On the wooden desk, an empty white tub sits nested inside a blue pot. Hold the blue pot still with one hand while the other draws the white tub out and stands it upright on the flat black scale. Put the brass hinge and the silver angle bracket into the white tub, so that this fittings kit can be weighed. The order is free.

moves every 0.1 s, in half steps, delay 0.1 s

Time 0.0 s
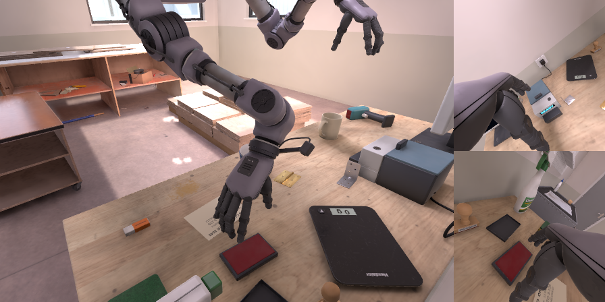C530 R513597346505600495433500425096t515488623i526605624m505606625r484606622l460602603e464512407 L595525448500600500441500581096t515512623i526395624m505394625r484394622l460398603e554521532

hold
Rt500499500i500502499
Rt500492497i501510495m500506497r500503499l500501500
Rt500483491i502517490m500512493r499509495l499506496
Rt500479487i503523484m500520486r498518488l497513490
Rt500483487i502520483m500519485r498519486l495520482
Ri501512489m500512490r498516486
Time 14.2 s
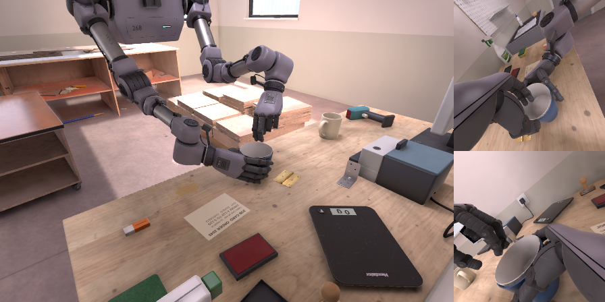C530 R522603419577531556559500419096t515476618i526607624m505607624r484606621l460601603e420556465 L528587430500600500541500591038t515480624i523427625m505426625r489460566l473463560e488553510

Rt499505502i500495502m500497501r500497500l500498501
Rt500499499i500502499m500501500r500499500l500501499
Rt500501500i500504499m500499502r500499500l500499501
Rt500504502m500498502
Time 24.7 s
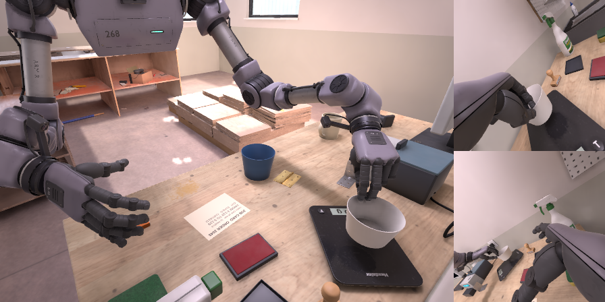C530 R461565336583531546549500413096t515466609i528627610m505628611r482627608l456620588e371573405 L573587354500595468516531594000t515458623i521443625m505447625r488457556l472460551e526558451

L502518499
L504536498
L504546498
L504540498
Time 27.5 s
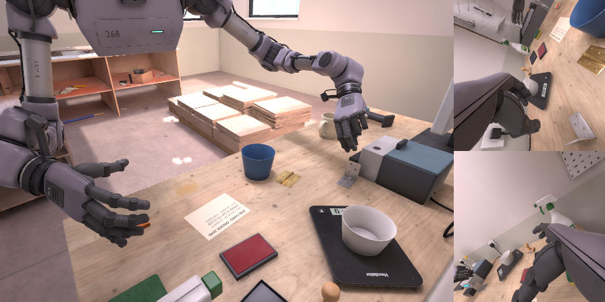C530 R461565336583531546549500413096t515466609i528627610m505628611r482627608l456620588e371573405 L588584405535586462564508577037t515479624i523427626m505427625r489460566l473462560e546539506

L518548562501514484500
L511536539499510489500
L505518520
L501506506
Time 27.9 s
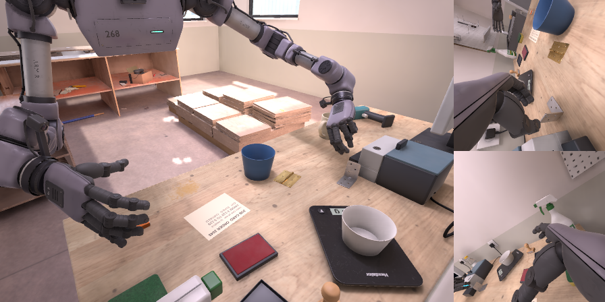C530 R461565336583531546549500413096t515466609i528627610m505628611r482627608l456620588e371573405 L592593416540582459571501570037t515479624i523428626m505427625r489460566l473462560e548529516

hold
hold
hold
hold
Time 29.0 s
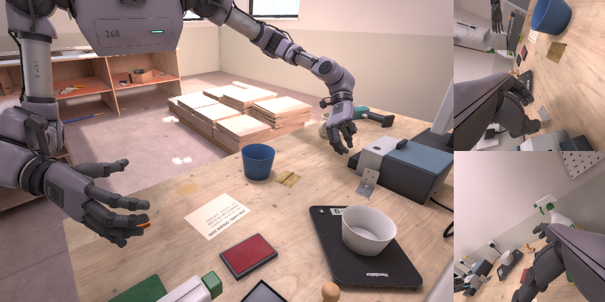C530 R461565336583531546549500413096t515466609i528627610m505628611r482627608l456620588e371573405 L592593417540582459571500570037t515479624i523428626m505427625r489460566l473462560e548528516

L522494443529472491500
L534498440535466490500
L534500449532470492500
L526500466523478494500
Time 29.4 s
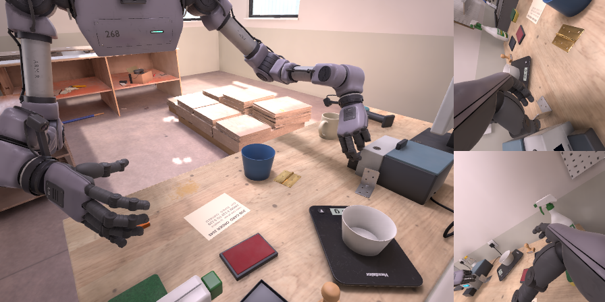C530 R461565336583531546549500413096t515466609i528627610m505628611r482627608l456620588e371573405 L597592407550586485556481581037t515479624i523428626m505427625r489460566l473462560e541547499

L515500484514488496500
hold
hold
hold
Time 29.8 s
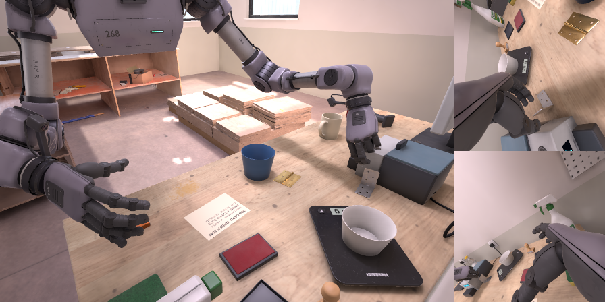C530 R461565336583531546549500413096t515466609i528627610m505628611r482627608l456620588e371573405 L600592404552585496550474583037t515479624i523428626m505427625r489460566l473462560e538554485

L506514495t500499500i500503500m500502500
L513528490499502498500t500495500i499506500m500505500
L516534486i499506500m500505500
L514532487499502498500t500496500i499506500m500505500
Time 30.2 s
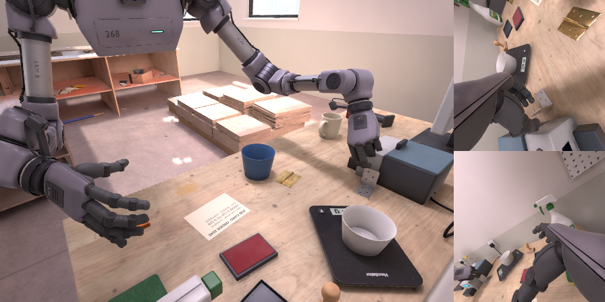C530 R461565336583531546549500413096t515466609i528627610m505628611r482627608l456620588e371573405 L602596403552585495550474582030t515476624i522432626m505431625r489460566l473462560e537555483

L513528490500502500500t500496500i499506500m500505500
L512526492i499507500m500505500
L510522493t500496500i499507499m500505500
L506520495t500496500i499507499m500505500
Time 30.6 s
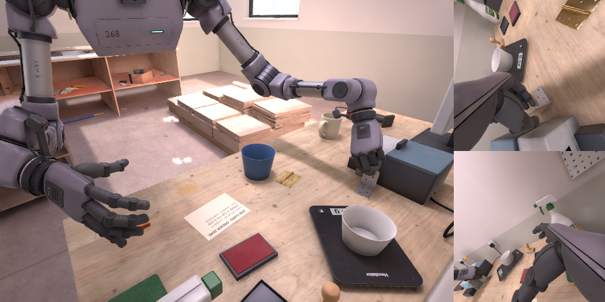C530 R461565336583531546549500413096t515466609i528627610m505628611r482627608l456620588e371573405 L605602401552585495551474582019t515472624i522440626m505437625r489460566l473462560e536556477

L504512498t500496500i499506500m500505500
L502504499t500496500m500505500
Lt500496500i500505500m500505500
Lt500496500m500506500
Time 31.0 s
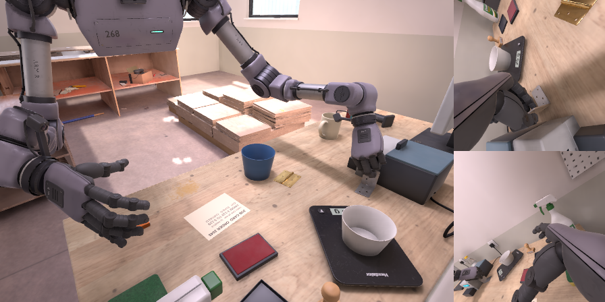C530 R461565336583531546549500413096t515466609i528627610m505628611r482627608l456620588e371573405 L605604401552585495551474582007t515467624i521446626m505443626r489460566l473462560e536556476

Lt500495500m500506499
Lt500499500m500502500
Lt501493498i500505498m500502498r500500499l500500499
Lt501485494i499509496m500505496r500500497l500500497
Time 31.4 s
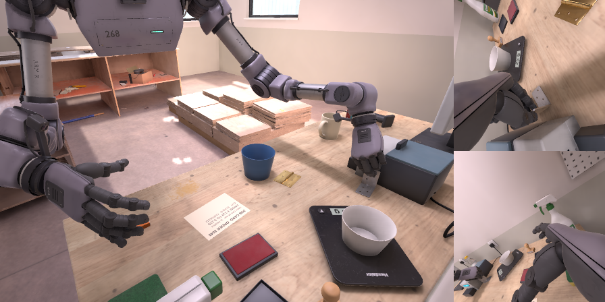C530 R461565336583531546549500413096t515466609i528627610m505628611r482627608l456620588e371573405 L605604400552585495551474582002t515465625i521448626m505448626r489460566l473462560e535556475

Lt502480492i499511495m500508495
Lt502482493m500507497r500500497l500500497
Lt502482493i499512495r500500497l500500498
Ll500500498
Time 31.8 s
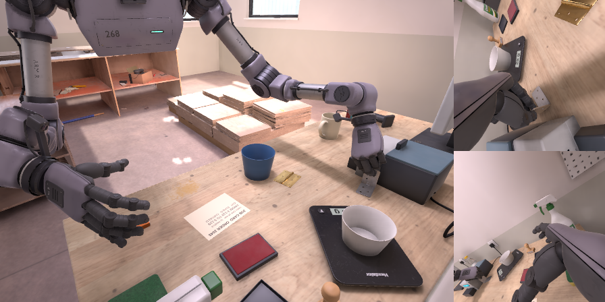C530 R461565336583531546549500413096t515466609i528627610m505628611r482627608l456620588e371573405 L605604400552585495551474582000t515463624i521450625m505449624r489459562l473462556e535556476

Lr500500497l500500498
hold
L500498500r500499497l500499498
L497480495
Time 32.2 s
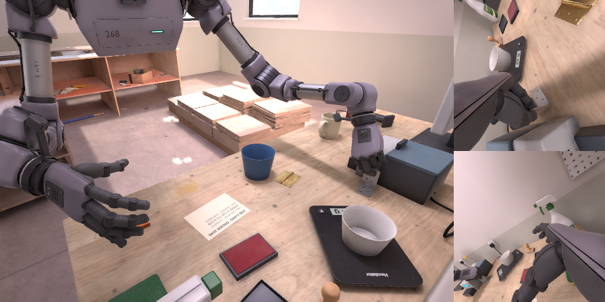C530 R461565336583531546549500413096t515466609i528627610m505628611r482627608l456620588e371573405 L605604400552585495551474582000t515463624i521450625m505450624r488459559l473462554e536556476

L492460488
L482442475500498500500r500499498l500499498
L471430461498490501500
L459422440498474501500
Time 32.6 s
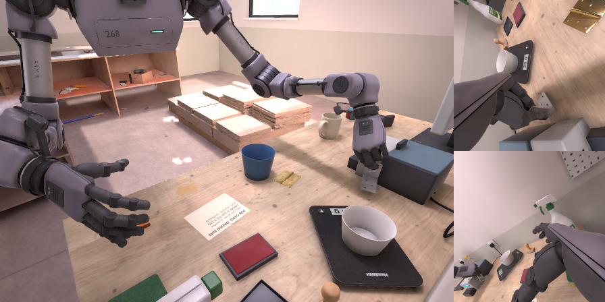C530 R461565336583531546549500413096t515466609i528627610m505628611r482627608l456620588e371573405 L603595397553585495550474582000t515462623i521450625m505449625r488458556l472461552e536556475

L451416423498456501500
L446420408498444501500
L444432403497438499500
L442448399498434501500
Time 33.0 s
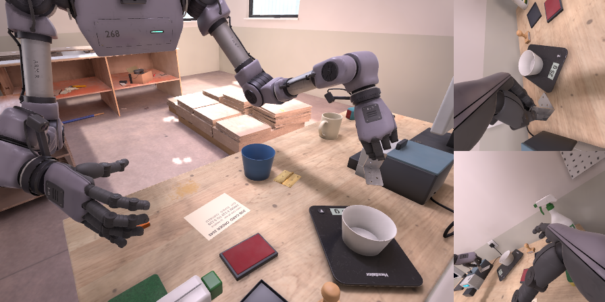C530 R461565336583531546549500413096t515466609i528627610m505628611r482627608l456620588e371573405 L593579382551585510522476595000t515462623i521450625m505449625r488458556l472461551e528559459

L440464400498432501500
L439480398498434501500
L439494398497434499500
L445512404497440499500
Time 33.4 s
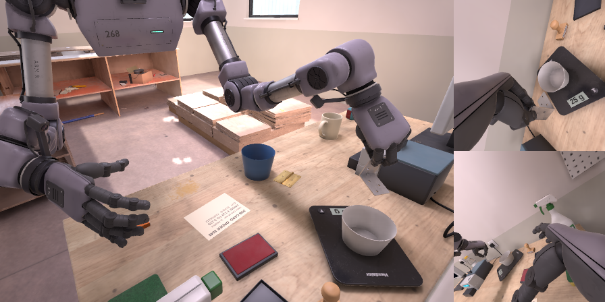C530 R461565336583531546549500413096t515466609i528627610m505628611r482627608l456620588e371573405 L580572362540587530476478595000t515462623i521450625m505449625r488458556l472461551e512554430

L449524414499444498500
L461530434499458498500
L473528457499472498500
L488520479497486499500
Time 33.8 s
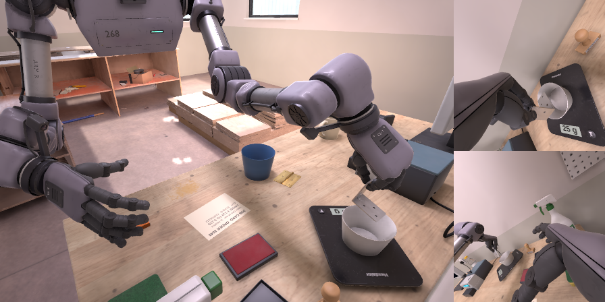C530 R461565336583531546549500413096t515466609i528627610m505628611r482627608l456620588e371573405 L570576347527587542445479581000t515462623i521450625m505449625r488458556l472461551e503543414

hold
hold
hold
L500504504493502494500
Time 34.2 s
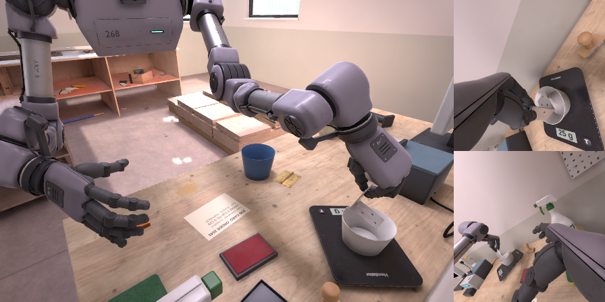C530 R461565336583531546549500413096t515466609i528627610m505628611r482627608l456620588e371573405 L569578345526587542441480578000t515462623i521450625m505449625r488458556l472461551e502540412

L501510506486502489500
L498518510477504484500
L499520512473506480500
L499534512476504482500t503483494i499513495r500499500l500499500
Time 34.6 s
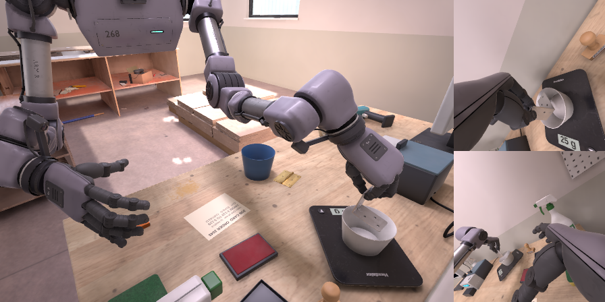C530 R461565336583531546549500413096t515466609i528627610m505628611r482627608l456620588e371573405 L570580346535589530442495581000t515462623i521450625m505449625r488458556l472461551e499547417

L499548507484502490500
L501558502493502494500
L503558501
L501552502499500498500
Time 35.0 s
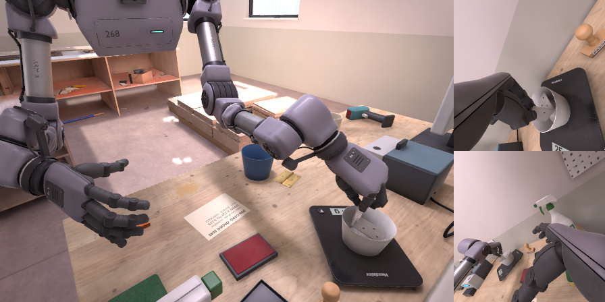C530 R461565336583531546549500413096t515466609i528627610m505628611r482627608l456620588e371573405 L570590347541588522444506582000t515462624i521450626m505449625r488457555l472460551e495556424

L500538500
L499528498
L500520500
L500512500
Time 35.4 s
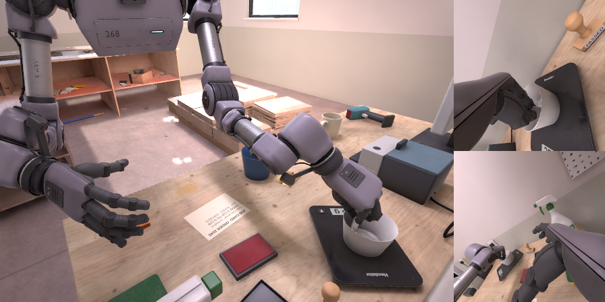C530 R461565336583531546549500413096t515466609i528627610m505628611r482627608l456620588e371573405 L570598347542588521444507582000t515462624i521450626m505449625r488457556l472460551e495556426

hold
hold
hold
L500500500500500500500
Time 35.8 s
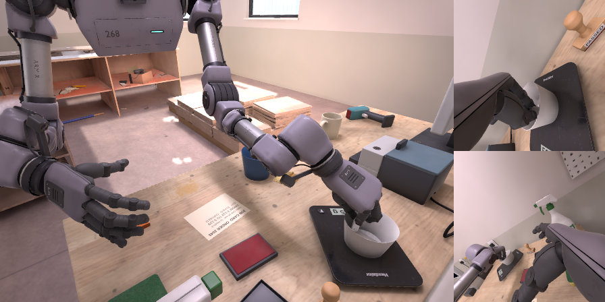C530 R461565336583531546549500413096t515466609i528627610m505628611r482627608l456620588e371573405 L570598347542588521444507582000t515462624i521450626m505449625r488457555l472460551e495556426

hold
hold
hold
L500500500
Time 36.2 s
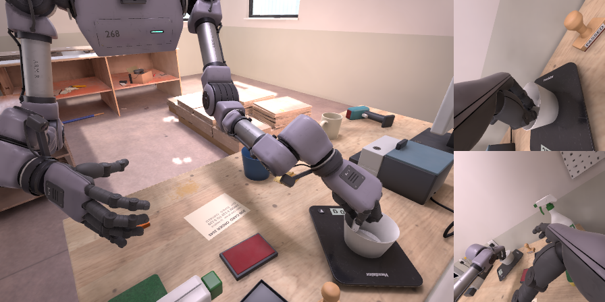C530 R461565336583531546549500413096t515466609i528627610m505628611r482627608l456620588e371573405 L570598347542588521444507582000t515462624i521450626m505449625r488457555l472460551e495556426

hold
hold
hold
Lt502488496i499509496m500504498
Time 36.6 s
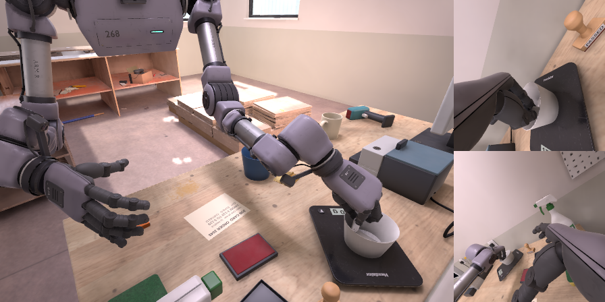C530 R461565336583531546549500413096t515466609i528627610m505628611r482627608l456620588e371573405 L570598347542588521444507582000t515462624i521450626m505449625r488457556l472460551e495556426

Lt501496499i500503499m500501499
Lt500501500i500499500m500499500
hold
Lt500501500i500499500m500499500
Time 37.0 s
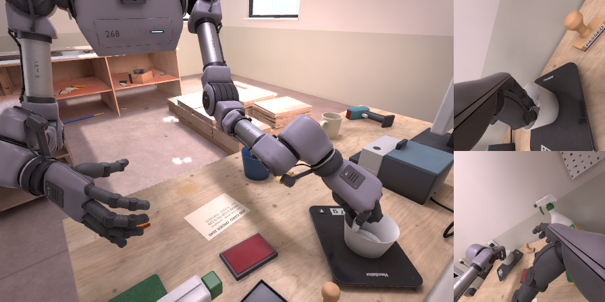C530 R461565336583531546549500413096t515466609i528627610m505628611r482627608l456620588e371573405 L570598347542588521444507582000t515463624i521448626m505448625r488457555l472460551e495556426

hold
Lt500503500i500497500m500497500
hold
Lt500503500
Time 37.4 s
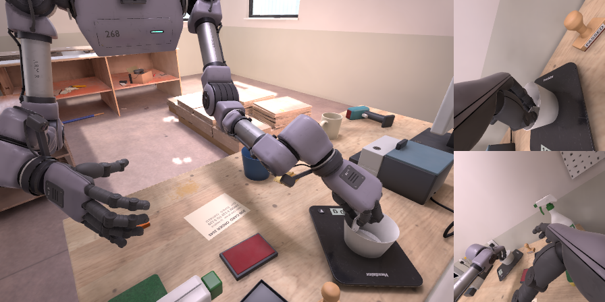C530 R461565336583531546549500413096t515466609i528627610m505628611r482627608l456620588e371573405 L570598347542588521444507582004t515465624i521447626m505446625r488457555l472460551e495556426

hold
L500498500t500502500
L500492500
L502480499501500502500
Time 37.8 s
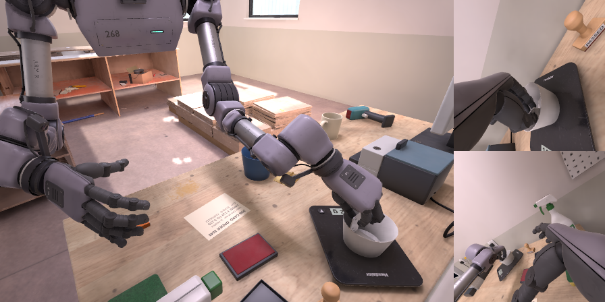C530 R461565336583531546549500413096t515466609i528627610m505628611r482627608l456620588e371573405 L570598347542588521444507582008t515468624i521445626m505445625r488457555l472460551e495556426

L501460497t500499500i500498500m500498500r500501503l500501502
L503444497t500498500i500496499r500503506l500501504
L501444497t500497500m500498500r500503507l500501504
L501458497i500498500r500501506l500501505
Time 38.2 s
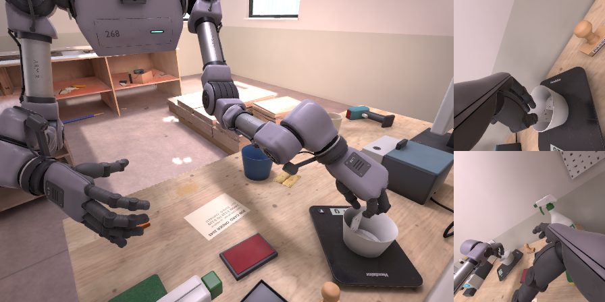C530 R461565336583531546549500413096t515466609i528627610m505628611r482627608l456620588e371573405 L570589346541589521444507582009t515467624i521443625m505443625r488459560l472461554e495556425

L500478500m500499500r500500504l500501504
Lr500500503l500501504
hold
hold
hold
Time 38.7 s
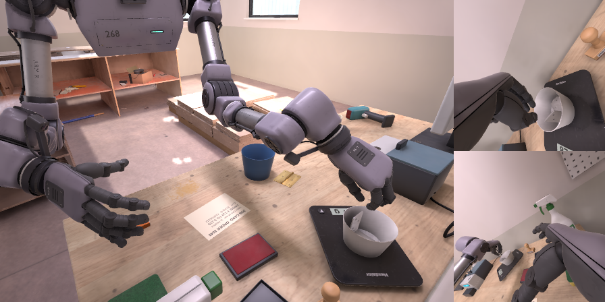C530 R461565336583531546549500413096t515466609i528627610m505628611r482627608l456620588e371573405 L570585346541588521444507582009t515465624i521441625m505442625r489460566l473462560e495555424

Lt500506502i501492502m500504497
Lt500520503i502477503m500514484
Lt500535501i503463501m500517465
Lt500538497i503464497m500510461
Lt500527496m500501471
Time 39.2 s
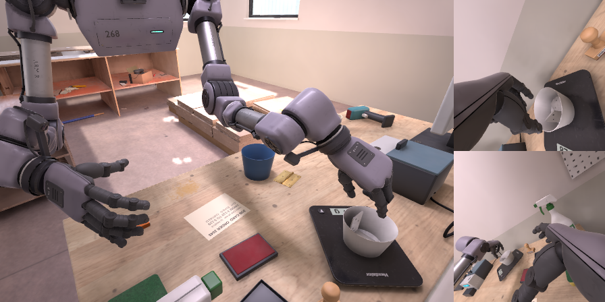C530 R461565336583531546549500413096t515466609i528627610m505628611r482627608l456620588e371573405 L570585346541588521444507582042t515492627i524410628m505459597r489460566l473462560e495555424

hold
hold
Lm500499497
L503500503t501494501i500502500
L518498516501496497500t501490501i500505501
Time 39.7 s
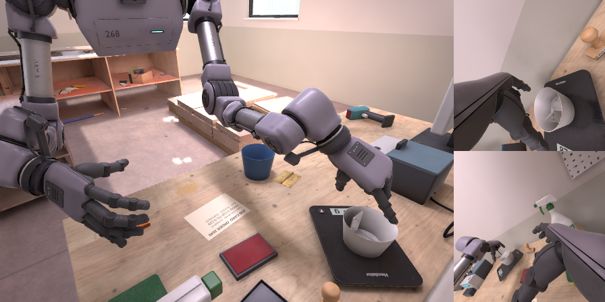C530 R461565336583531546549500413096t515466609i528627610m505628611r482627608l456620588e371573405 L570585346541588521444507582070t514512623i526395625m505457576r489460566l473462560e495555424

L537496536502492495500t500488501i499508501
L560492558501488493500t500490499i499509501
L575490576503484492500t500490493i499510499
L583486587503482492500t500490489i499510494
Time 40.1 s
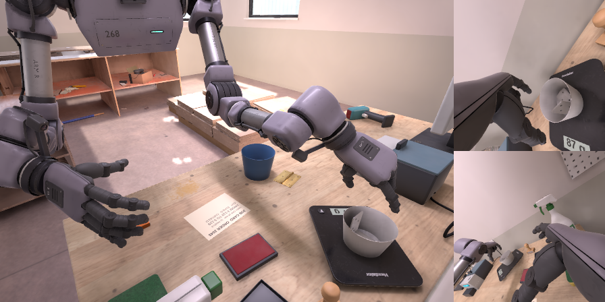C530 R461565336583531546549500413096t515466609i528627610m505628611r482627608l456620588e371573405 L578584353543587524440508579053t515499624i525404626m505457575r489460566l473462560e499556427

L582484596502480490500t500490486i499510490
L575480604498480492500t500490490i499509487
L562476610497478493500t500490495i499509490
L545470616495478494500t500490498i499509494
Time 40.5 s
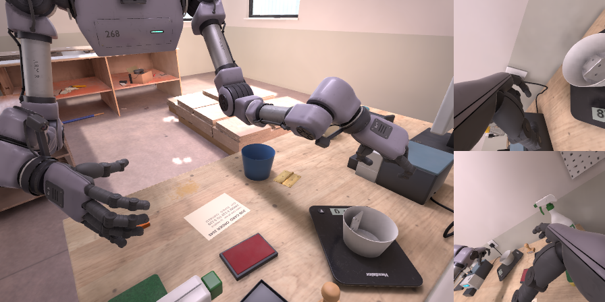C530 R461565336583531546549500413096t515466609i528627610m505628611r482627608l456620588e371573405 L594581373544584530430511571031t515484610i524419615m505457575r489460566l473462560e508560438

L524468617491478495500t500490500i499509498
L490468617485480500500t500490500i499510499
L455474607481484507500i499510500
L418486584478488515500t500505499i500501499m500500499
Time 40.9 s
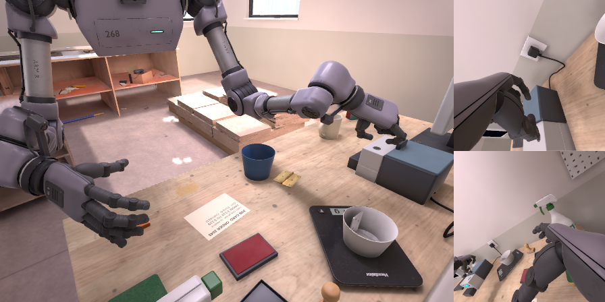C530 R461565336583531546549500413096t515466609i528627610m505628611r482627608l456620588e371573405 L599575397542586531421518558013t515472609i523431610m505457575r489460566l473462560e514566456

L393500559478492524500t501501498i500504498m500500497r500500498l500500498
L381512538476496529500t500505500i500503500m500499500r500500501l500501500
L379518523477498531500t500499501m500500501r500500501
L376520513478498534500t500497501i500501501r500500501l500500501
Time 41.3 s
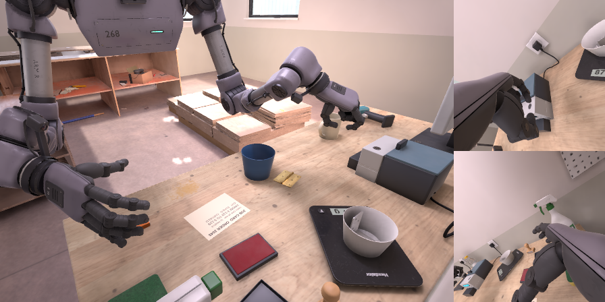C530 R461565336583531546549500413096t515466609i528627610m505628611r482627608l456620588e371573405 L579574410528594518415516551010t516473607i522437608m505457573r489460565l473462559e506572473

L381524505479498536500
L404530498483498530500t500499499i500502499
L431538494489498523500t500495498i499506498m500500498r500500498l500500498
L460546494493500514500t500501500i500500501m500499500r500500499l500500499
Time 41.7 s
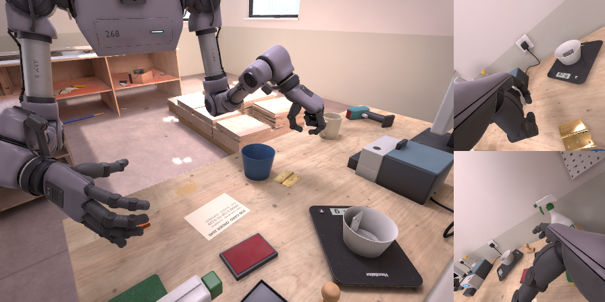C530 R461565336583531546549500413096t515466609i528627610m505628611r482627608l456620588e371573405 L555579412507600504413504548007t516470608i522439609m505457574r489460566l473462560e490575477

L480548496497500508500t499499501i500497501m500500501r500500501l500500501
L491550500m500500501r500500501l500500501
L497550499498500501500t500499500
L500552500
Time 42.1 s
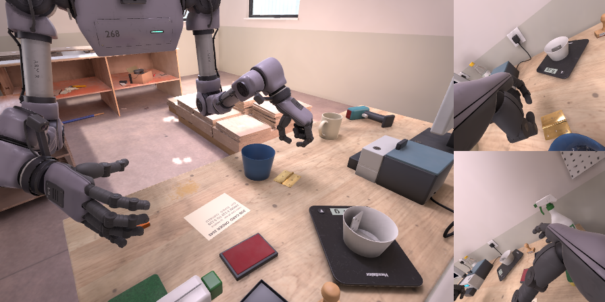C530 R461565336583531546549500413096t515466609i528627610m505628611r482627608l456620588e371573405 L549588411500600501412500548006t515469608i522439609m505456574r489460566l473462560e483576480

L501552502
L500550500
L500548500
L500546500
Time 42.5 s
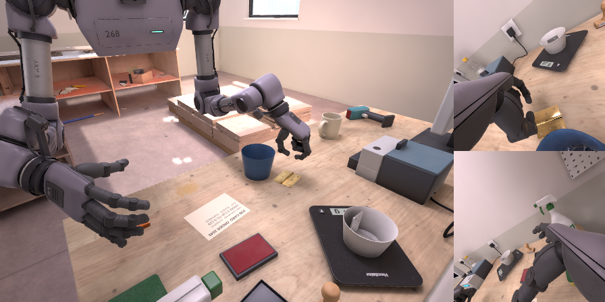C530 R461565336583531546549500413096t515466609i528627610m505628611r482627608l456620588e371573405 L549599411500600500412500548006t515469608i522438609m505456574r489460566l473462559e481576484

L500538500
L500522500
hold
hold
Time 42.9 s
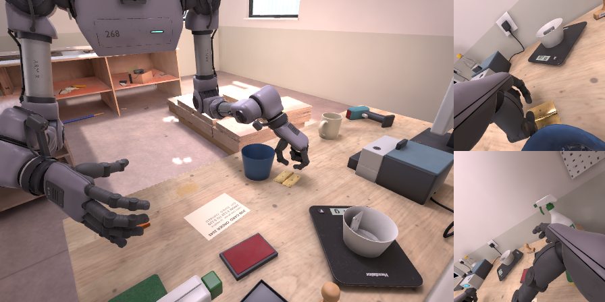C530 R461565336583531546549500413096t515466609i528627610m505628611r482627608l456620588e371573405 L549607411500600500412500548006t516469608i522438609m505456574r489460566l473462559e479575486

L500500500t500501500
L504506500500508500500t500504500i500497500
L506512499500516500500
L510518502500522500500
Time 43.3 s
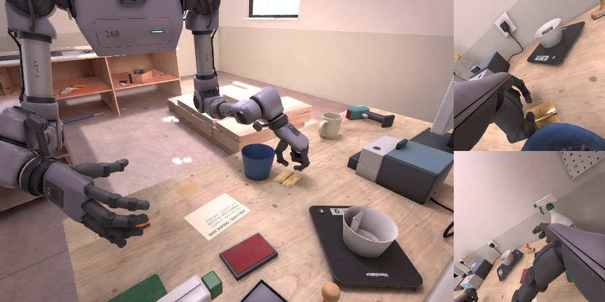C530 R461565336583531546549500413096t515466609i528627610m505628611r482627608l456620588e371573405 L550608411500600500414500551009t515471608i522436609m505456574r489460566l473462559e480575487

L509522500500524500500
L501528502500518500500
L493530503
L488530503
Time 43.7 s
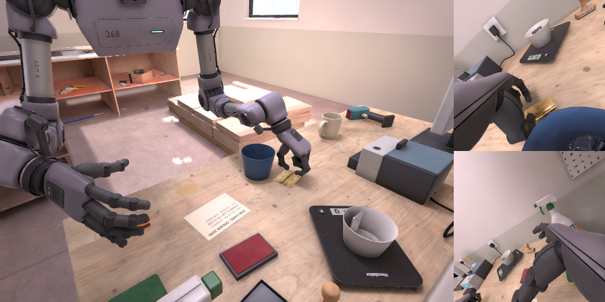C530 R461565336583531546549500413096t515466609i528627610m505628611r482627608l456620588e371573405 L551612411500600500422500562011t515472608i523435610m505456574r489460566l473462559e484575491

L493526503
L496520502
L498514501
hold
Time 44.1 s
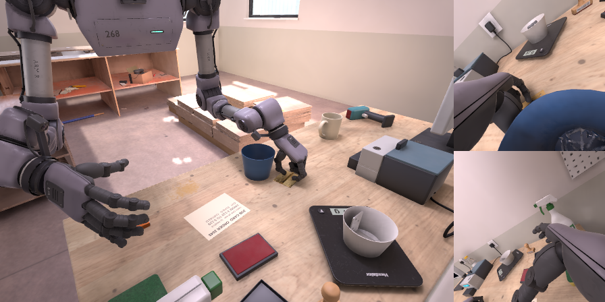C530 R461565336583531546549500413096t515466609i528627610m505628611r482627608l456620588e371573405 L549617412500600500422500562011t515472608i523435610m505456574r489460566l473462559e482575492

L500502500
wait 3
L500502500
L500504500
L500504500
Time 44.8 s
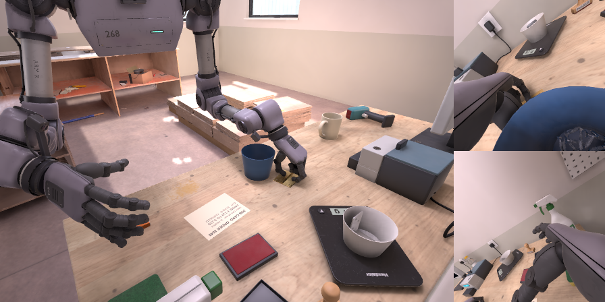C530 R461565336583531546549500413096t515466609i528627610m505628611r482627608l456620588e371573405 L549618412500600500422500562011t515472608i522435609m505456574r489460566l473462559e482575492

hold
Lt500500501
Li500499501
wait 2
Lt500497500i500503500
Lt500495500i500505500
hold
L498502501i500504500
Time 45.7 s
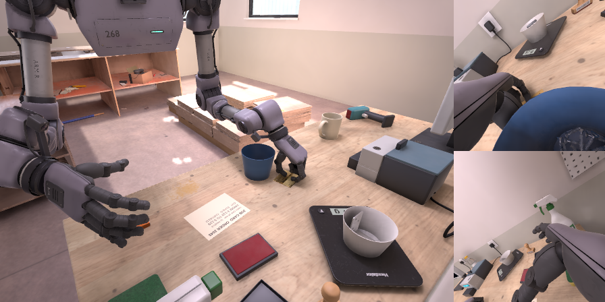C530 R461565336583531546549500413096t515466609i528627610m505628611r482627608l456620588e371573405 L549618411500600500422500562006t515469608i522439609m505456574r489460566l473462559e482575492

Li500504501
Lt500498501i500504501
Lt500497500i500504500
Lt500496500i500505500
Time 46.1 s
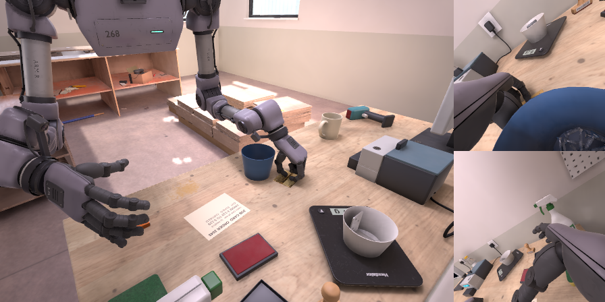C530 R461565336583531546549500413096t515466609i528627610m505628611r482627608l456620588e371573405 L549618411500600500422500562001t516466608i522444610m505456574r489460566l473462559e482575492

Lt500501500i500505500
Lt500501500i500500501
Lt501497499i500502498m500500499r500500499l500500499
L501502502500502500500t501491497i499506496m500500497r500500497l500500497
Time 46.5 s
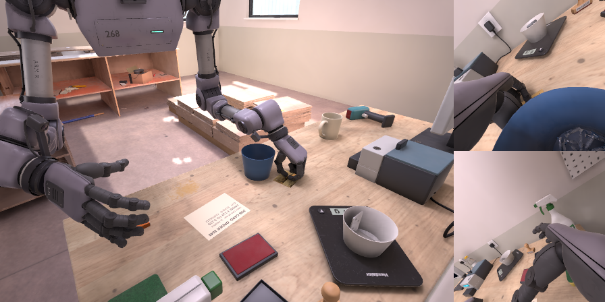C530 R461565336583531546549500413096t515466609i528627610m505628611r482627608l456620588e371573405 L549618411500600500422500562000t515466608i521448609m505456574r489460566l473462559e482575492

Lt501489496i499509495
L500502500m500500497r500500497l500500497
Li499509494m500500497r500500497
Lm500500497r500500497l500500498
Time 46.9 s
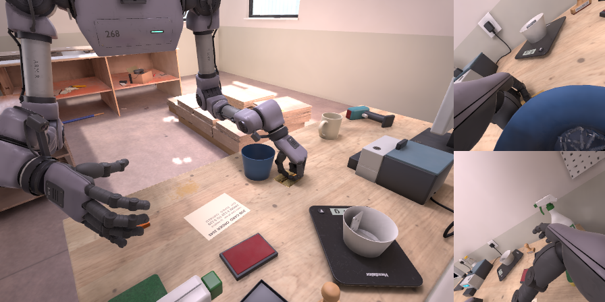C530 R461565336583531546549500413096t515466609i528627610m505628611r482627608l456620588e371573405 L549618412501600500422500563000t515464608i521448609m505456571r489460562l473462556e482575492

Lm500500497r500500497l500500498
hold
Lm500500497r500499497l500499498
hold
Lm500500497r500499498l500499498
